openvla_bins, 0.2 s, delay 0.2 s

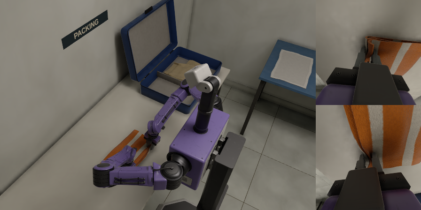R -48 269 1880, -13 66 74, -82 -49 29, 23. L -190 406 1732, -12 67 74, -79 -51 33, 22. Base. Camera 1535, 5 -71 -70

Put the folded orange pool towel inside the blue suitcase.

126 128 129 128 128 127 29 127 127 128 129 128 129 30 128 128 128
